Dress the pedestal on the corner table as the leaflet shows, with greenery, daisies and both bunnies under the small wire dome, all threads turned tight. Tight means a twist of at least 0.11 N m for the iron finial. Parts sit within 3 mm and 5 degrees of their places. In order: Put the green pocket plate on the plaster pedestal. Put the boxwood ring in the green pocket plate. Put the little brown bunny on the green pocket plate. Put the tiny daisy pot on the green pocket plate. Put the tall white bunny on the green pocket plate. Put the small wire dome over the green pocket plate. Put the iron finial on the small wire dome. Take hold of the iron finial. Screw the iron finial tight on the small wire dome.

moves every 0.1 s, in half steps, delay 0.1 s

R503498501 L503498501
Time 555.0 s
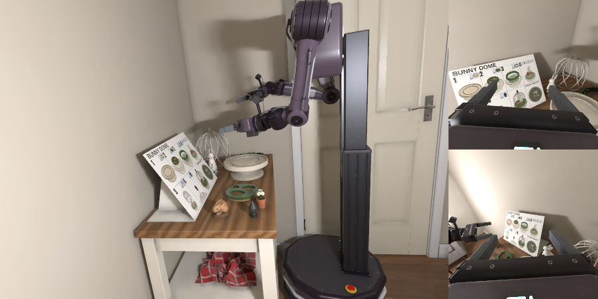C513 R522514575420519443445512582110e648522601 L499539496419520555558515580110e560462422

B499501497
B497504489
B493508478
B490512467
B487516458
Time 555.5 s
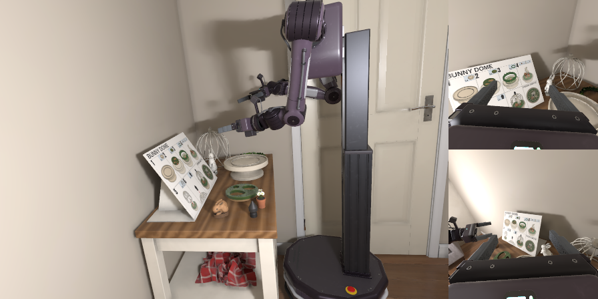C513 R524514577417519447449512585110e651522598 L498539500422520559562515577110e557461422

B485519449
B483522441
B481525435
B479527430
B479528426
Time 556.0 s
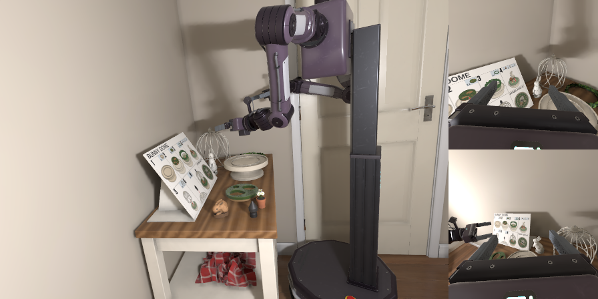C513 R539514582408519467468512594110e666522577 L496539512436520575577515562110e538461423

R504500499 B479529424
B478530423
B478529425
B479528427
B481526432
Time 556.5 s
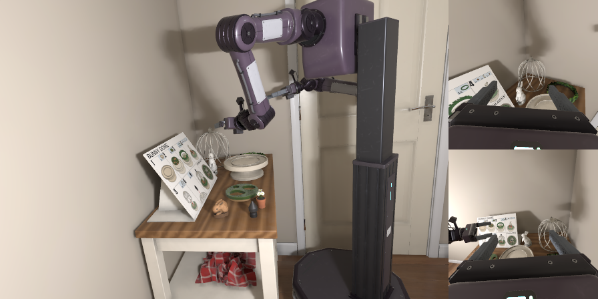C513 R560514583402519495497512599110e679522542 L498539529461519590592515537110e512462432

B482523437
B484521444
B486518452
B489514461
B491510471
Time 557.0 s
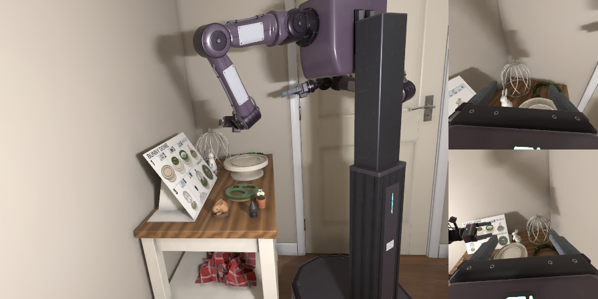C513 R575514581403519517519512597110e682522513 L503539541481520596598515516110e494462444

B494507482
B498503492
hold
hold
hold
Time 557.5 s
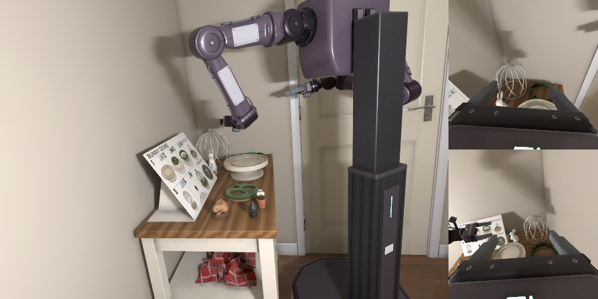C513 R578514580404519521524512596110e682522505 L504539544486520597598515511110e490462449

hold
hold
R503500482496492499500
R504502467489486497500
R505504458485480499500
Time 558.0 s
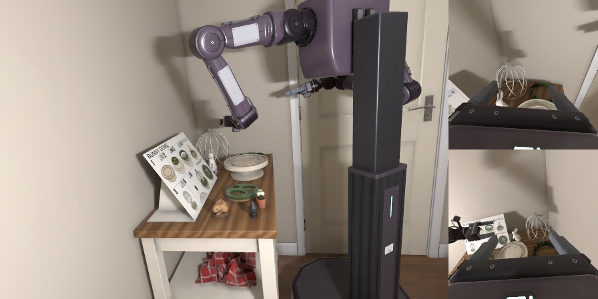C513 R578514578404520517520514597110e683522506 L504539544486520597598515511110e490461449

R504504450483476499500
R506504448482476497500
R505504446482476496500
R505504446482476496500
R506504449482476497500e527494544
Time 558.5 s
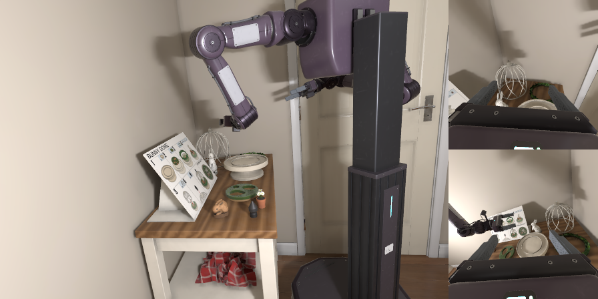C513 R578515564403524492499531595110e688522513 L504539544486520597598515511110e490462449

R506502460487480498500e533490542
R505502471491486499500e521492531
R505500484
R504498494498498501500
R503498497
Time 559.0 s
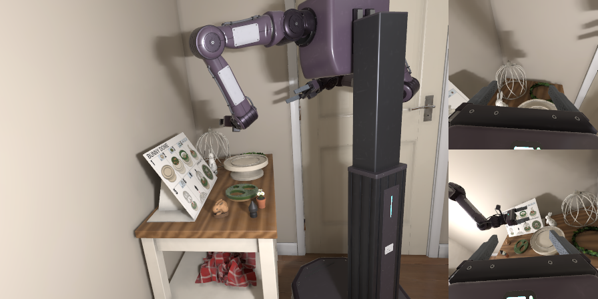C513 R579516556406524477488540591110e694520521 L504539544486520597598515511110e490462449

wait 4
R504498499
hold
hold
L506524475493490498460
L508550449487480494460
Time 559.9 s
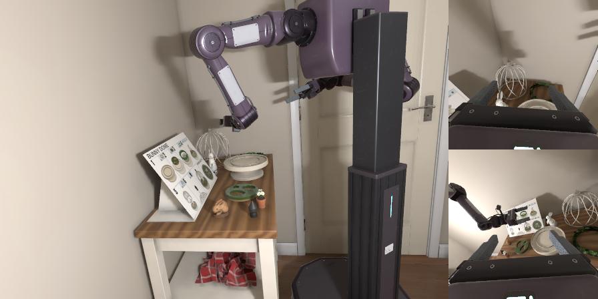C513 R579516556406523477488540591110e694520521 L504539544486520597598515511110e490462449

L511566431485474492460
L512572422482472491500
L515574417482470489460
L515576417481468487460
L515576419481468487468
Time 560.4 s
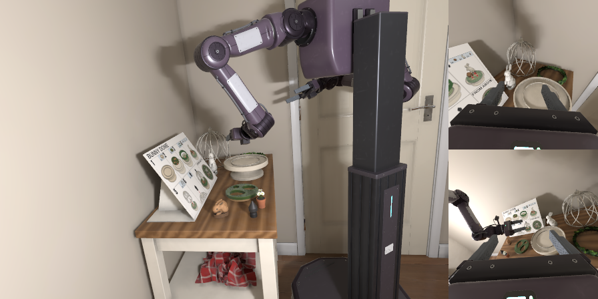C513 R579516556406523477488540591110e694520521 L506557525466536587594511532072e494472446

L513576420483470487500e529546480
L513578420486470484500e538542468
R504498499 L512580422486470484500e543538465
L509584425486470484500e541536472
L506586430488470483500
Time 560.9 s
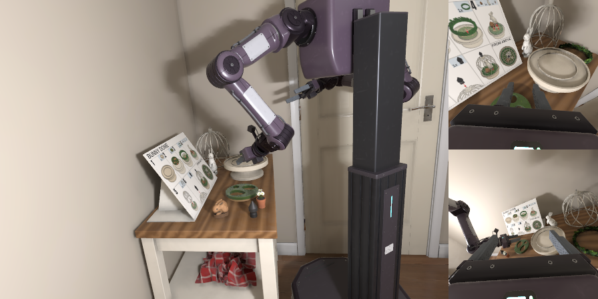C513 R579516556406523477487540591110e694520521 L509579503450554568582505557040e503485440

L503574451491474484500
L498558469494482487500
L499532485496490493500
L501510496
hold
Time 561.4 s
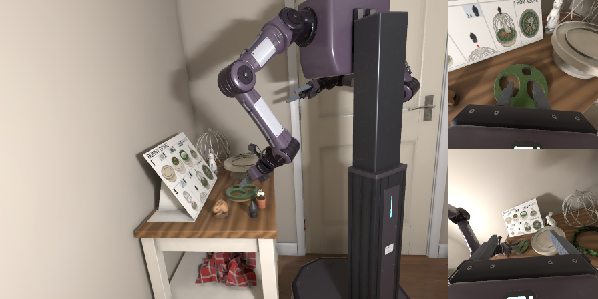C513 R579516556406523477488540591110e694520521 L509597491445565552569500572040e510492437

hold
hold
hold
L504496499
L504496501
hold
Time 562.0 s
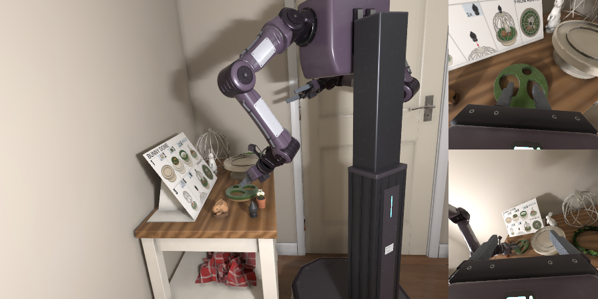C513 R579516556406523477488540591110e694520521 L510597491445566552569500573040e509492437

hold
hold
L491522509
L481542519500500500460
L481540519
L489528512
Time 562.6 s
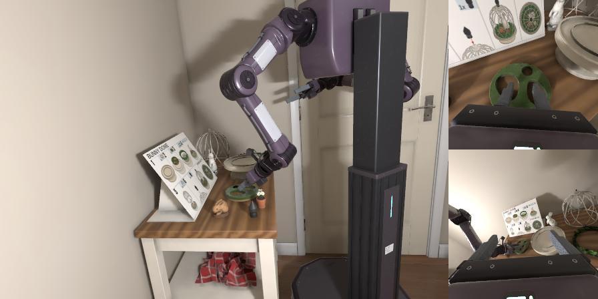C513 R579516556406523477488540591110e694520521 L507603494445565552569500573040e511494438

L496514506
hold
hold
hold
L495472504500508500500
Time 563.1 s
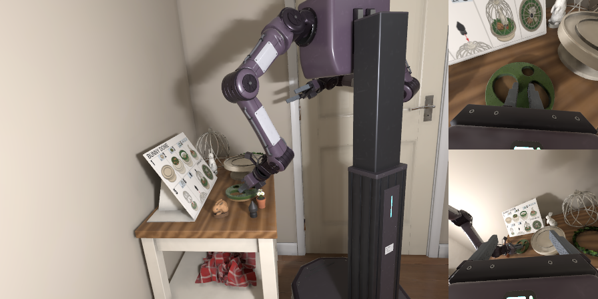C513 R579516556406523477487540591110e694520521 L505606496445565552569500573020e512497439

L488444508500516500500
L487432517500526500500
L491432524500532500500
L494432532502536499500
L496438539502536499500
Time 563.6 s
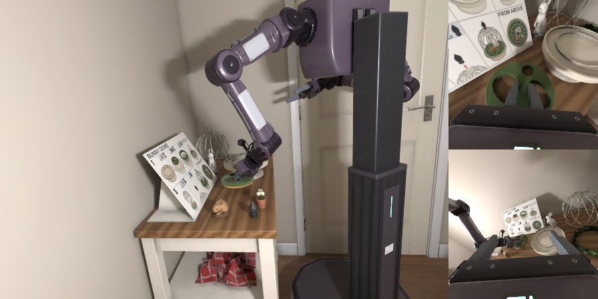C513 R579516556406523477488540591110e694520521 L502591500458566562583500556020e501482440

L499444547500536500500
L501448554501536502500
L506454557500536500500
L508458563502536499500
L511464566502536499500
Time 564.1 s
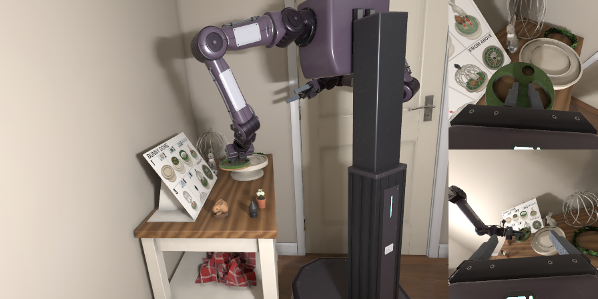C513 R579516556406523477488540591110e694520521 L502577515482566573597500524020e492464446

L513472565500536500500
L516480568500536500500
L518486568500536500500
L520492567500536500500
L523498568500536500500
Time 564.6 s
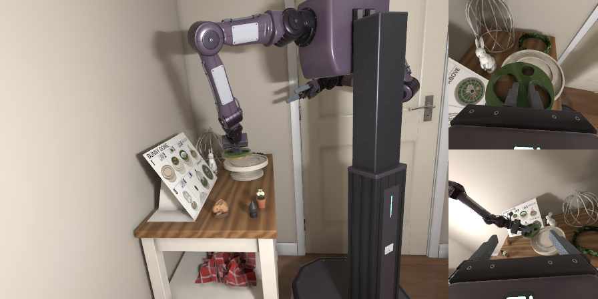C513 R579516556406523477488540591110e694520521 L506572534508566575599500489020e490458449

L526508565501536502500
L528518560501534502500
L532530553500534500500
L533538542500534500500
L527538525500528500500
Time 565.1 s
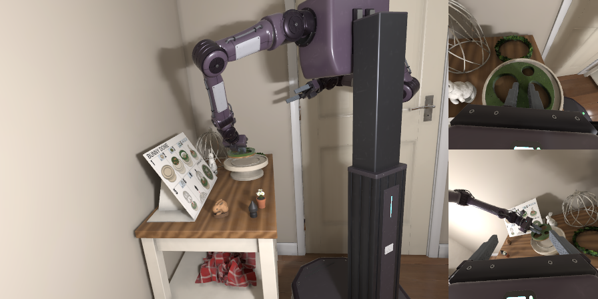C513 R579516556406523477488540591110e694520521 L514577551533566568590500456020e491472452

L522532510500522500500
L515518501500512500500
hold
hold
hold
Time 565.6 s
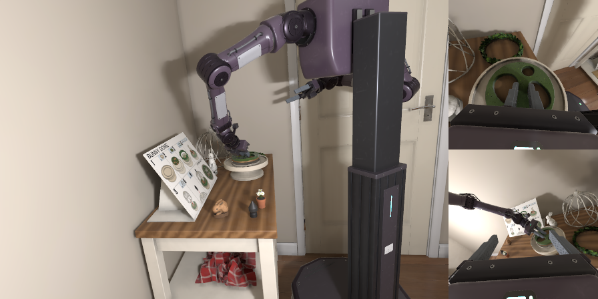C513 R579516556406523477488540591110e694520521 L517583554542565563583500445020e493482457

hold
L500506500
L500516500500498500500
L502518499
L503516497
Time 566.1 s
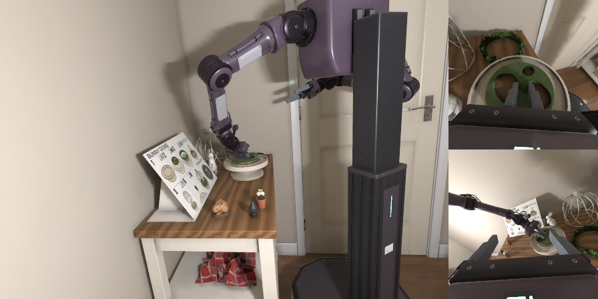C513 R579516556406523477488540591110e694520521 L517586554542565563584500445020e493483457

L503508497
L502502499
hold
hold
L504498499500500500516
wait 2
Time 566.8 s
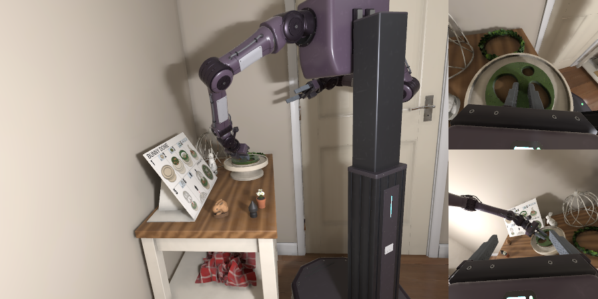C513 R579516556406523477488540591110e694520521 L517588554541565563584500445020e494485458

hold
L501496497
L496482489
L489464478
L484450472
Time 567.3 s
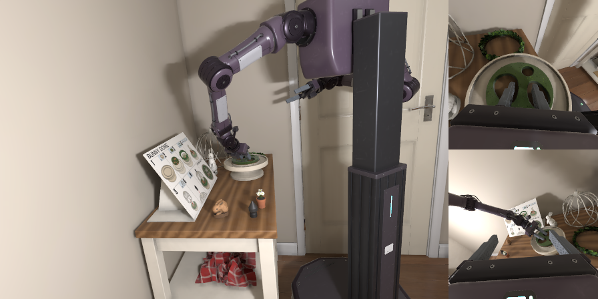C513 R579516556406523477488540591110e694520521 L517586553541565563584500445036e494484457

L484444470
L487452475
L492464482
L497480491
hold
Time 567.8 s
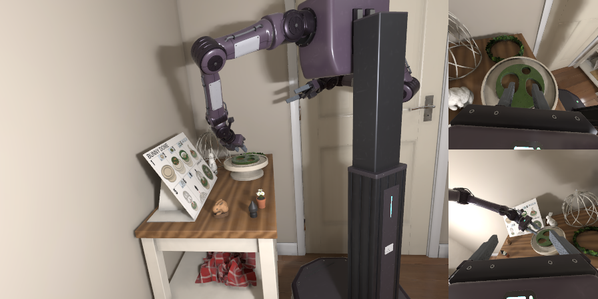C513 R579516556406523477487540591110e694520521 L512574546541566563584500445036e490469452

hold
hold
L520504527501496502509
L540510558501490502500
L553508577500486500500
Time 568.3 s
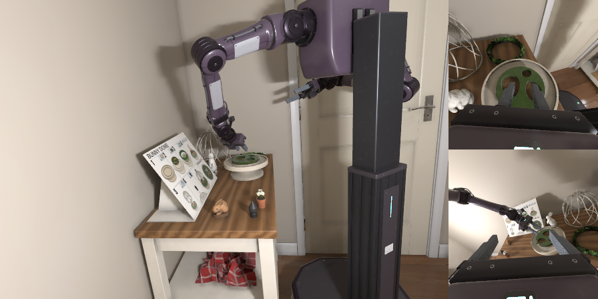C513 R579516556406523477488540591110e694520521 L515574550540565564585500447036e490470453

L560506585500484500500
L563504589500482500500
L564506586501482502500
L561510587501484502500
L559516588500484500500
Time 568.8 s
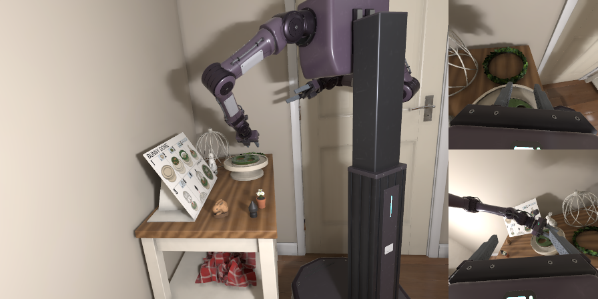C513 R579516556406523477488540591110e694520521 L531577574529565570592500461045e496489461

L554526587498484501500
L549536585499482503500
L544546582501482502500
L538554576500484500500
L526550561500488500500
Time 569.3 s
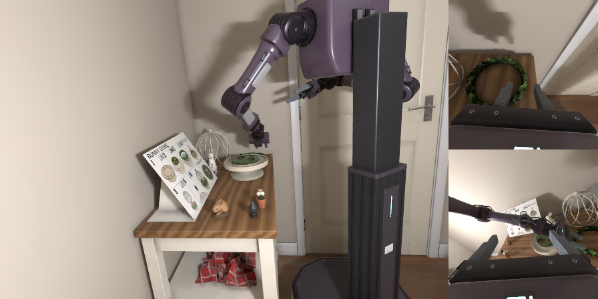C513 R579516556406523477488540591110e694520521 L545587598518566573597500476045e509509479

L516542541501490502500
L506524519
hold
hold
hold
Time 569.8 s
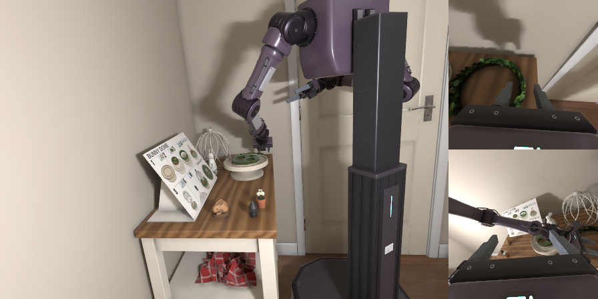C513 R579516556406523477487540591110e694520521 L548595607513566574598501482045e519515489

hold
L500498500
hold
L498498501
hold
hold
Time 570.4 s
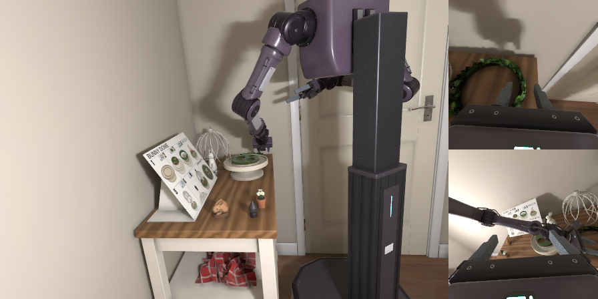C513 R579516556406523477487540591110e694520521 L548595607513566574598501482045e519515489

hold
L504520511502498499500
L506540525501498497460
L506538525499498498460
L504526518500500500460
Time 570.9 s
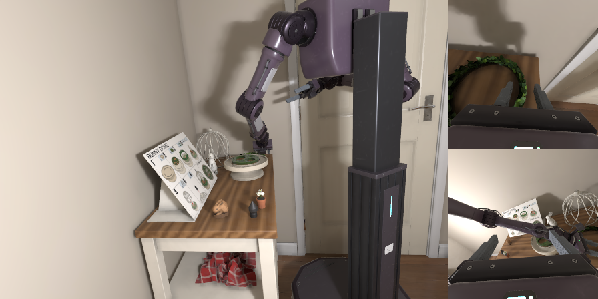C513 R579516556406523477488540591110e694520521 L548600611513565574599500483045e522516493

L502514506
L501502497500500500467
hold
L499498498
hold
